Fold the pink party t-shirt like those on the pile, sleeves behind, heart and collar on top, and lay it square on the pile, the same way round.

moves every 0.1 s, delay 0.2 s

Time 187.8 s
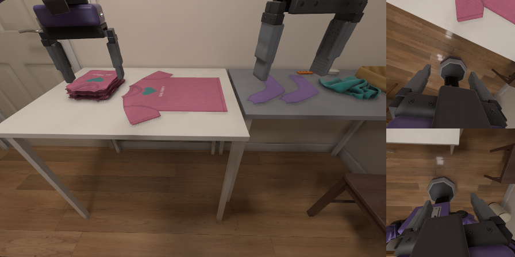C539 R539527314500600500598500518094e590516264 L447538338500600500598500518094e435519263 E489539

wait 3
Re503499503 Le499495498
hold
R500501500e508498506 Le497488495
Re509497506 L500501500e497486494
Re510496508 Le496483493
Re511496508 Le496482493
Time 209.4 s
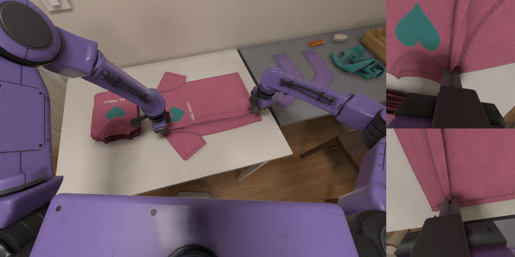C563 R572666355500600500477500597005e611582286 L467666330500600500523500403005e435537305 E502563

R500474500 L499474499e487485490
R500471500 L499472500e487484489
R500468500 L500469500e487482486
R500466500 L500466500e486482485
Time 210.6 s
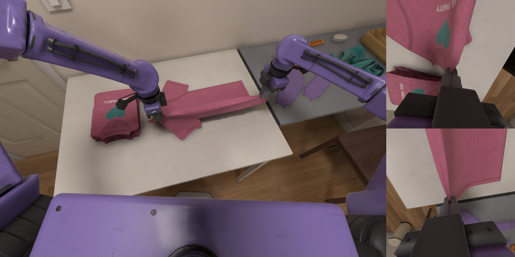C563 R572635354500600500477500597005e616570283 L467635329501600501523500403005e422520291 E502563

R503454489 L502454490
R503453488 L503454489
R503454488 L503454488e489486475
R503455487e504484492 L503455487e489488475
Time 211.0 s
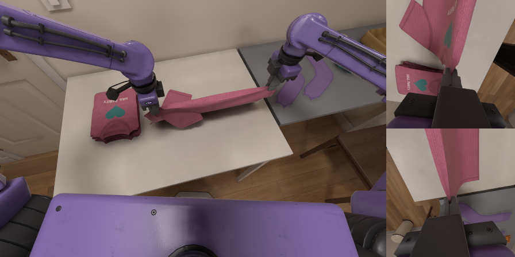C563 R573620352500600501477499597005e617564280 L468620327501600501523501403005e418514282 E502563

R504457487 L503457486e490489476
R503458487 L503458486e491491476
R504459487 L503460486e487497481
R504461486 L504462486e481503487
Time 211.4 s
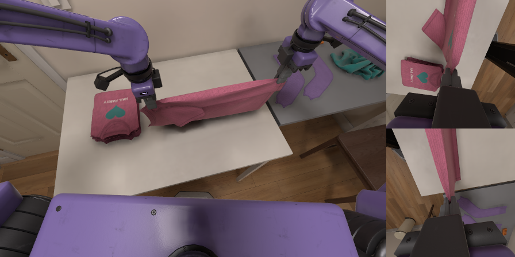C563 R574606348500600500477500597005e619559277 L469606323501600501523501403005e414510273 E502563

R504464485 L503464485e479506491
R503466485 L503466485e481507493
R503469484 L503469484e483506494
R504471484 L504472484e486507496
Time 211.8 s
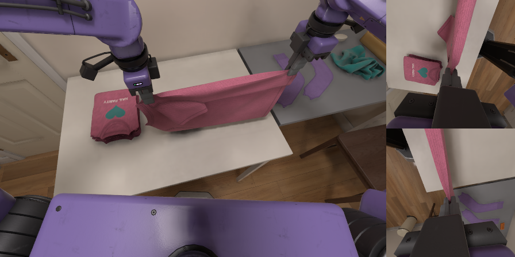C563 R575593343500600501477500597005e620554274 L470593318500600501523500403005e408509268 E502563

R504474485 L504474485e487507498
R504477486 L503477486e489507500
R503480488 L503480488e491506501
R502483490 L502484490e494504501
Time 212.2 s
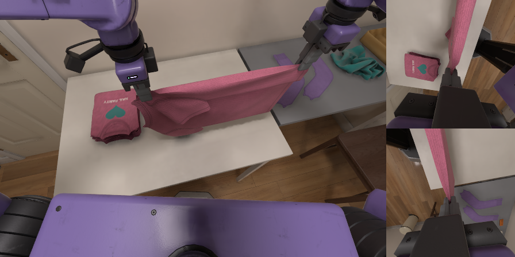C563 R576583338500600501477500597005e621550271 L471583313500600501523501403005e403511266 E502563

R502487492 L502488492e495504501
R502491494 L501491494e496504502
L501494496e498503502
R501497498
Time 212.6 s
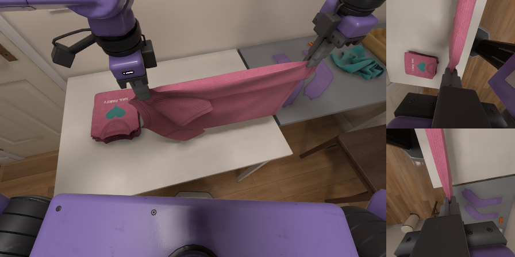C563 R577577335500600500477500597005e622548268 L472578310500600500523500403005e400513266 E502563

hold
R500499500
hold
hold
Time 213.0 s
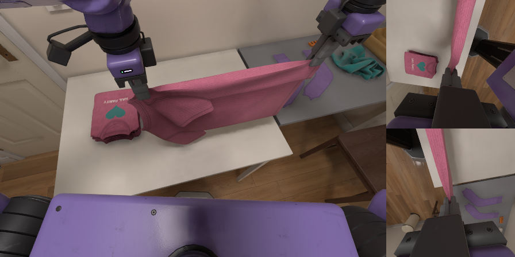C563 R577576334500600500477500597005e622548268 L472576309500600500523500403005e400514266 E502563

hold
hold
hold
hold
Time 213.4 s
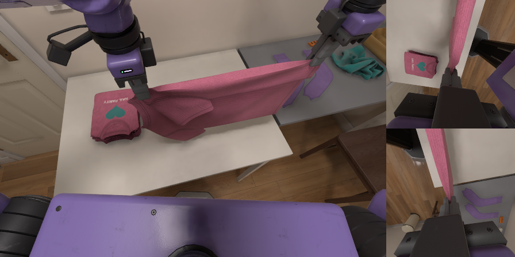C563 R577576334500600500477500597005e622547268 L472576309500600500523500403005e399514266 E502563

hold
hold
hold
hold
